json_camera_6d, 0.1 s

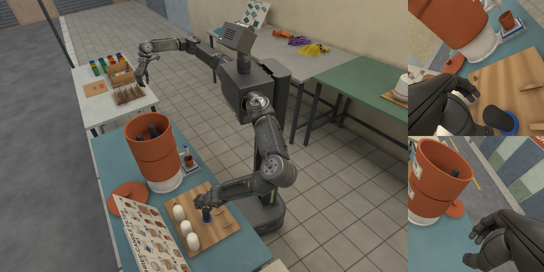R -343 -305 1413, 11 74 66, -49 62 -61, 22, tips 13 22 105, 20 57 105, 5 56 105, -8 34 56, -18 33 50. L 2 340 1158, 10 74 66, 84 29 -46, 50, tips 13 -8 104, 20 -71 105, 5 -70 105, -8 -34 55, -18 -33 50. Base. Camera 1858, -11 -74 -66
{"right": {"position": [-0.343, -0.305, 1.413], "rotation": [0.867, 0.253, -0.429, -0.485, 0.624, -0.612], "gripper": 0.022, "thumb": [0.013, 0.022, 0.105], "index": [0.020, 0.057, 0.105], "middle": [0.005, 0.056, 0.105], "ring": [-0.008, 0.034, 0.056], "little": [-0.018, 0.033, 0.050]}, "left": {"position": [0.002, 0.340, 1.158], "rotation": [0.535, -0.603, 0.591, 0.838, 0.293, -0.459], "gripper": 0.050, "thumb": [0.013, -0.008, 0.104], "index": [0.020, -0.071, 0.105], "middle": [0.005, -0.070, 0.105], "ring": [-0.008, -0.034, 0.055], "little": [-0.018, -0.033, 0.050]}, "base": [0.000, 0.000, 0.000]}

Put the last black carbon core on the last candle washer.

{"right": {"position": [-0.344, -0.305, 1.413], "rotation": [0.867, 0.253, -0.429, -0.485, 0.625, -0.612], "gripper": 0.022, "thumb": [0.013, 0.021, 0.104], "index": [0.020, 0.057, 0.105], "middle": [0.005, 0.056, 0.105], "ring": [-0.008, 0.034, 0.055], "little": [-0.018, 0.033, 0.049]}, "left": {"position": [0.003, 0.344, 1.164], "rotation": [0.535, -0.603, 0.591, 0.839, 0.293, -0.460], "gripper": 0.050, "thumb": [0.013, -0.008, 0.104], "index": [0.020, -0.071, 0.105], "middle": [0.005, -0.070, 0.105], "ring": [-0.008, -0.034, 0.055], "little": [-0.017, -0.033, 0.050]}, "base": [0.000, 0.000, 0.000]}
